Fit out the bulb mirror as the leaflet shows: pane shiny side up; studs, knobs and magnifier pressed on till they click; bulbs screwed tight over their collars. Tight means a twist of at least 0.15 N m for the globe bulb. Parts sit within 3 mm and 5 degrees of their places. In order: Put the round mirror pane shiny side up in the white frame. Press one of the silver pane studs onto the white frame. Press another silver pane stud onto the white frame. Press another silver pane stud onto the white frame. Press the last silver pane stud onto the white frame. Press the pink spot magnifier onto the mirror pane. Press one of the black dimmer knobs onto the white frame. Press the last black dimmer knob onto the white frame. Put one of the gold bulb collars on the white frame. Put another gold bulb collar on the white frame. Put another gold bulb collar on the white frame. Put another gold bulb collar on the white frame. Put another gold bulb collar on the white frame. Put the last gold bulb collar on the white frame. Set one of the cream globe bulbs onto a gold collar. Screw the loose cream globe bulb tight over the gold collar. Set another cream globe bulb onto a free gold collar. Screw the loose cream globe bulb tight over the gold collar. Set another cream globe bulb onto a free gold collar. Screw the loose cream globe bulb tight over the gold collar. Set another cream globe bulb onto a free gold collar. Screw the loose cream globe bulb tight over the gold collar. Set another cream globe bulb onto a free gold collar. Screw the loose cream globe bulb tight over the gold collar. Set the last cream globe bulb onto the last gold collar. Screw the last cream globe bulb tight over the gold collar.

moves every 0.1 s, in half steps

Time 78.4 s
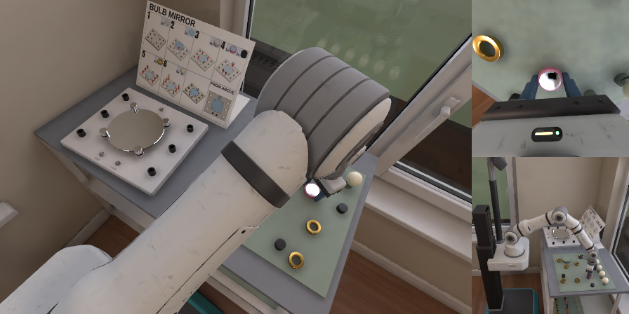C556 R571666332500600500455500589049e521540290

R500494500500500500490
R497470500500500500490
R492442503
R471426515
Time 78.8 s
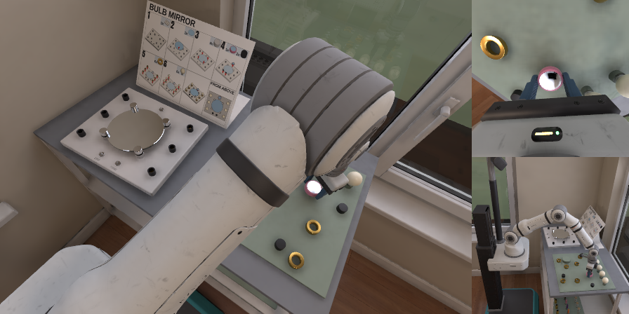C556 R570660333500600500455500589049e519536289

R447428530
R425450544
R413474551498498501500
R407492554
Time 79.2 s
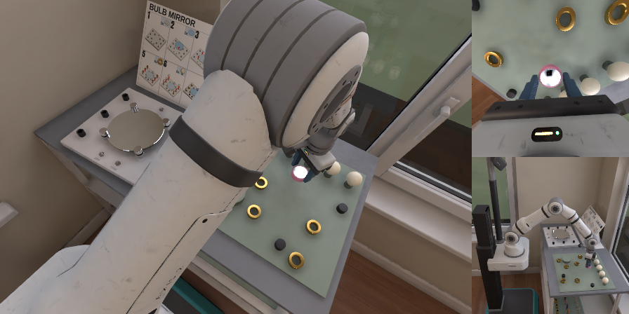C556 R556650341501600500455501589050e508527291

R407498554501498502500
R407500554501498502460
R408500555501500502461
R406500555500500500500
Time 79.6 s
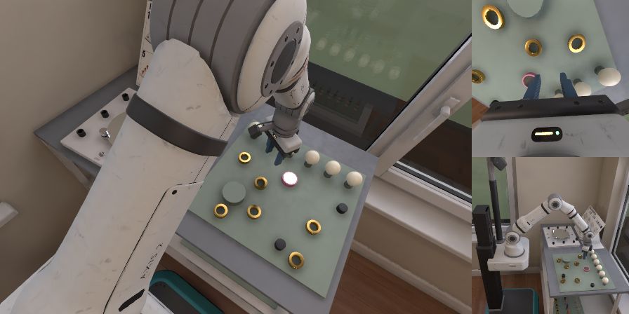C556 R539649351500600500454500589039e498526297

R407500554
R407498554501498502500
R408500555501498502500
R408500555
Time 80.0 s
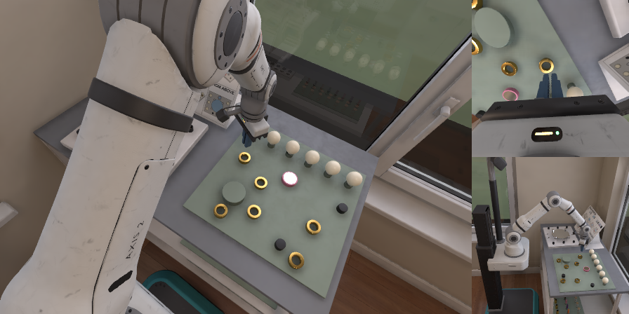C556 R516649364500600500453500588000e488526303

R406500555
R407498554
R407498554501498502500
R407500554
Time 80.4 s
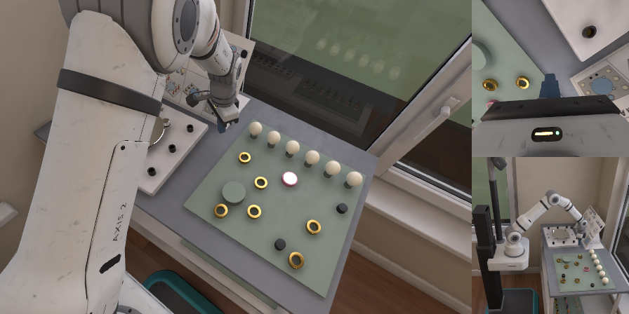C556 R497649376500600500453500588000e477528309

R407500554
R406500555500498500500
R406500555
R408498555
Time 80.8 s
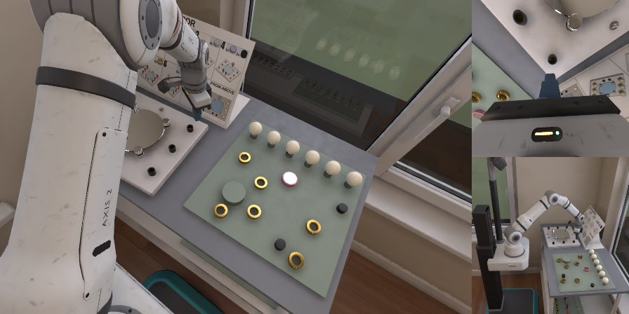C556 R477649388501600500452501588000e466533315

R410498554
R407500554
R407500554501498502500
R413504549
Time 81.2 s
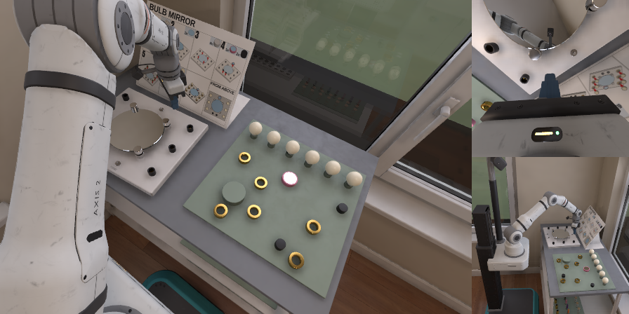C556 R457649399500600500451500587000e456540320

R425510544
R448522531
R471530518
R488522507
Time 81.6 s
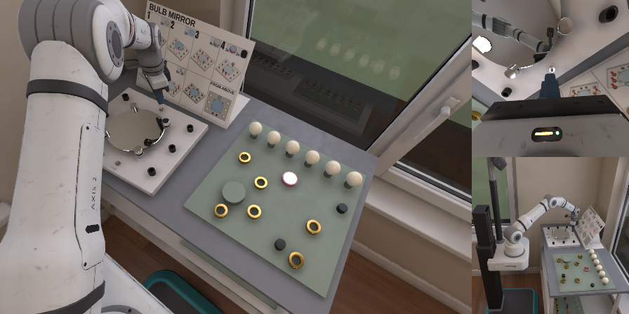C556 R445654406500600500451500587000e450549325

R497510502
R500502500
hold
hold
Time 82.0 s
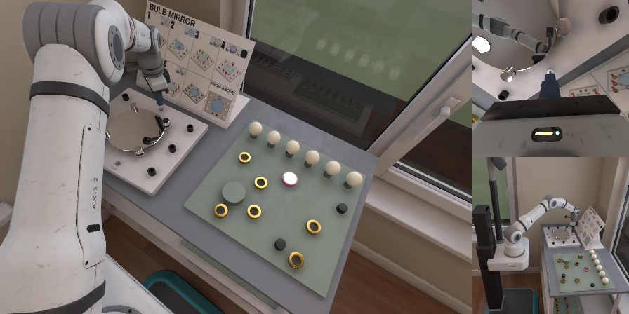C556 R445655406500600500451500587000e450550325

hold
hold
R518482488500500500540
R540468476500500500540
R566470460500500500540
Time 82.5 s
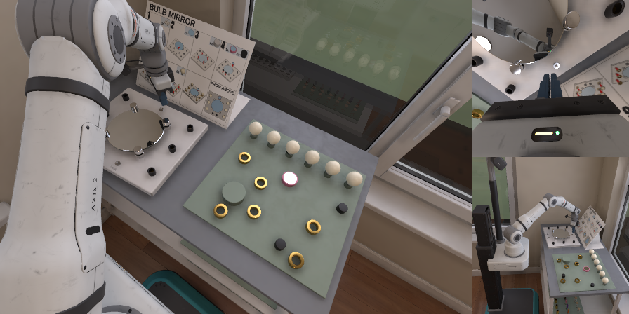C556 R450651403500600500451500587007e452545323

R582486452500500500540
R591496448500500500540
R593498444500500500540
R593500444499500498536
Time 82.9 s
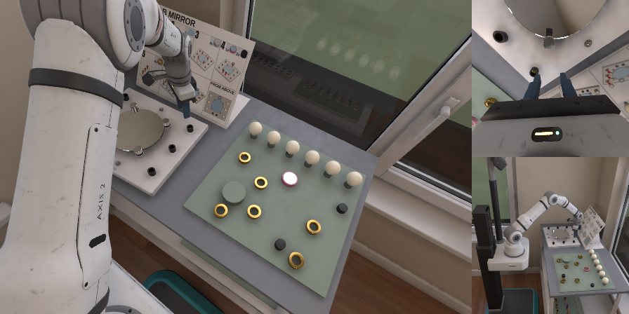C556 R470650392500600501451499587043e462536317

R593500446
R593500446
R592500445
R592500445
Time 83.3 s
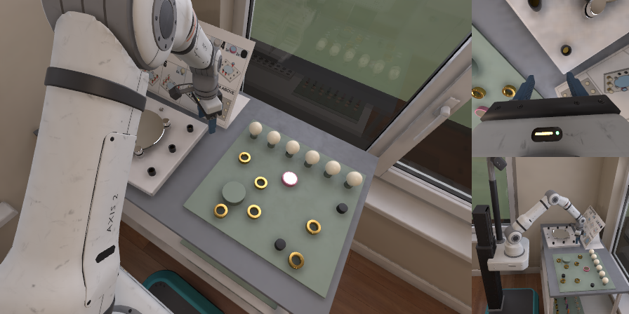C556 R489650380500600500451500587066e472530312

R593500446
R593500444
R592500445
R592498445
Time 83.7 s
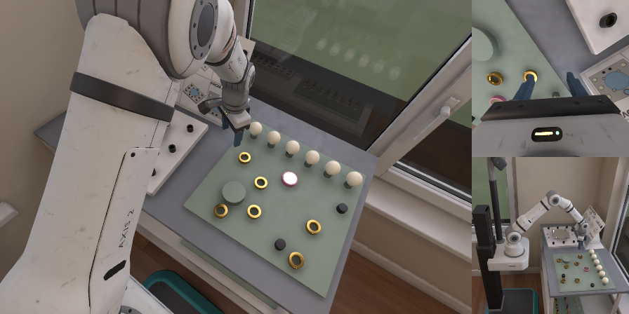C556 R509650368500600500451500587066e483527306

R592500445
R593500446
R593500446
R592498445
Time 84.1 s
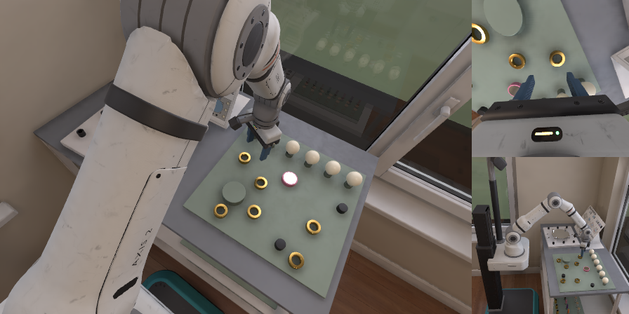C556 R529650357500600500451500587066e493526300

R593498444
R592502445
R591510448
R578526456
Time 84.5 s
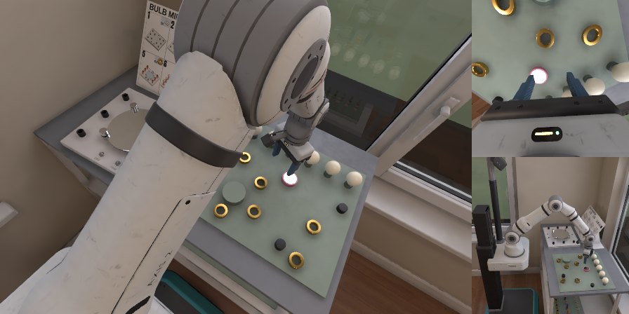C556 R548651345500600500451499587066e504527294

R561544464
R535548480
R514544492
R502526499
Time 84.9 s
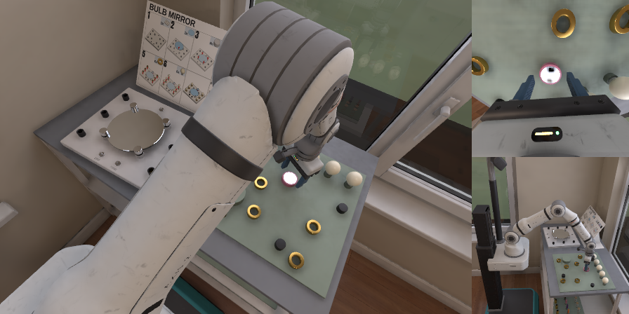C556 R554661342500600500451500587066e511533294

R500512500
hold
hold
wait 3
R500510500
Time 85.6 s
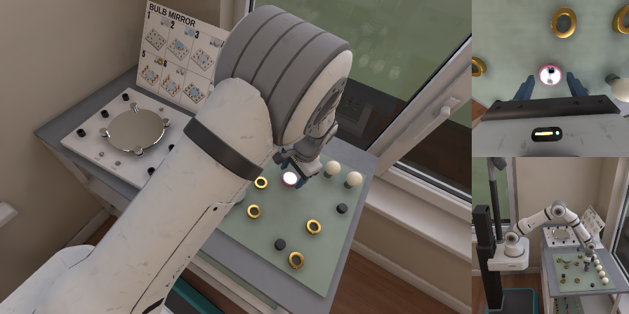C556 R554662342500600500451500587066e511534295

R500520500
R500524500
R501518502
R500510500
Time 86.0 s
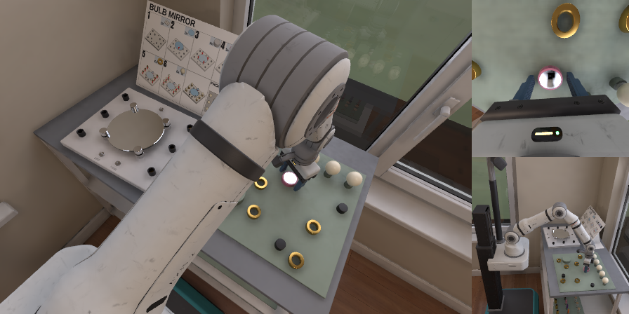C556 R555666342500600500451500587066e512537296

hold
hold
R500498500500500500460
R500498500500500500460
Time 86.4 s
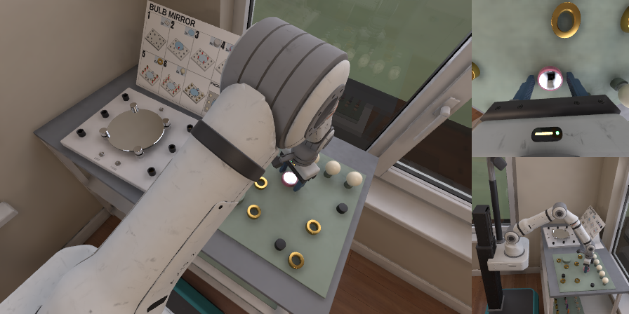C556 R554666342500600500451500587061e513537296

R500500500500500500460
R500500500500500500460
R500500500500500500460
R500500500500500500490
R499494498500500500490
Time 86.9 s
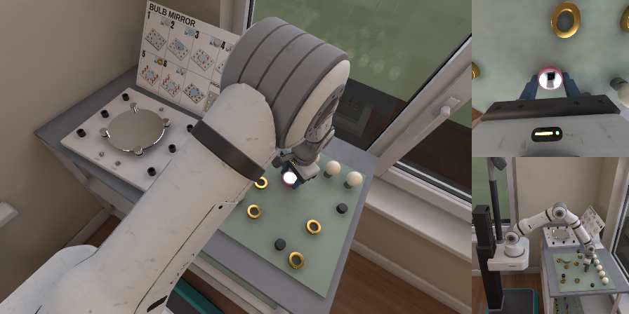C556 R554666342500600500451500587049e513537296

R497468500500500500490
R491440505
R468424518
R444430532
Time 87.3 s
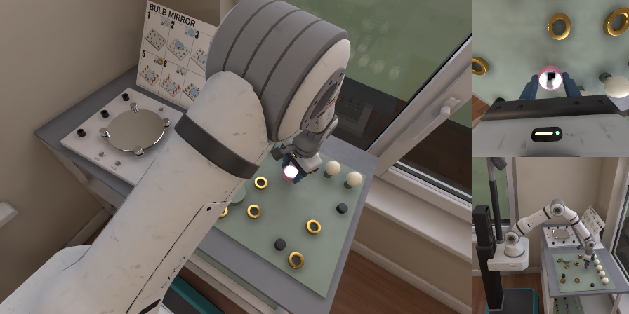C556 R552656343500600501451500587049e508530294

R422452547
R412476553
R406492555
R404498556
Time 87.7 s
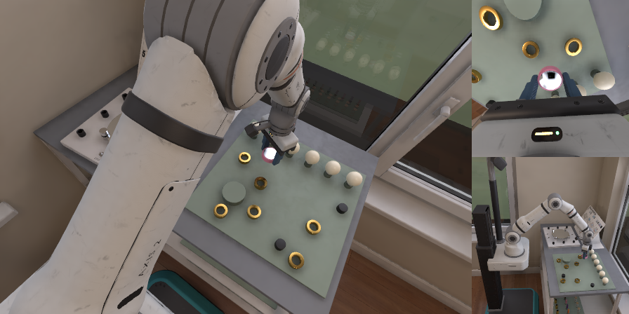C556 R534649354500600500451500587049e497525297

R404500556
R404500556
R404500556
R404498556
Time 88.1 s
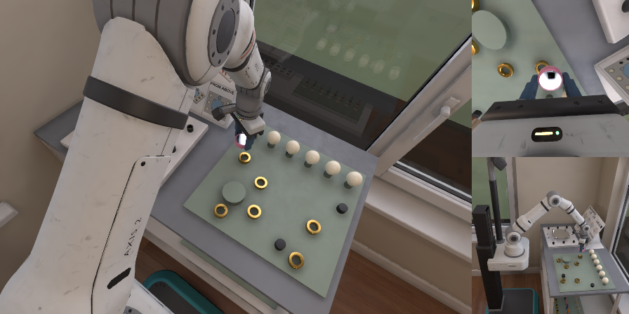C556 R513649366501600500451500587049e486526304

R404498556
R406500555
R406500555
R404500556
